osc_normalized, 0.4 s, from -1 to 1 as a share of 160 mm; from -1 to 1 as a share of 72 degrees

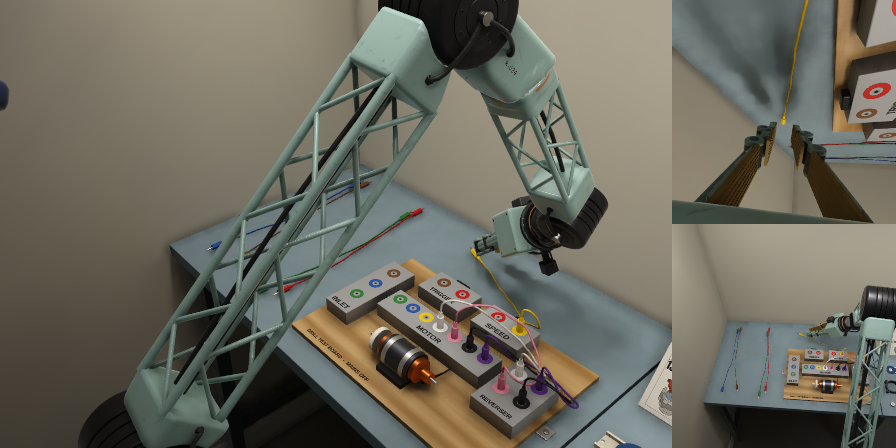R 170 -818 78, 68 -30 -67, 41 91 0, 31. Camera -551 133 897, 67 -51 -55, -62 -78 -4

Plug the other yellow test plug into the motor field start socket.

[0.227, -0.115, -0.256, -0.038, -0.082, 0.014, 0.65]
